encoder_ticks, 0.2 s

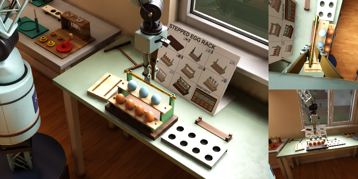R joints 20 27 112 0 40 32, 671 -229 196, 1 0 -100, -79 -61 -1, 17. Torso joints 56. Base. Camera 321 -1685 1390, 14 75 -65, 98 -18 1
2272,2357,3323,2049,2507,2417,17,56,0,0,2048

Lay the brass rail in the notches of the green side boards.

2272,2313,3336,2048,2543,2418,58,56,0,0,2048
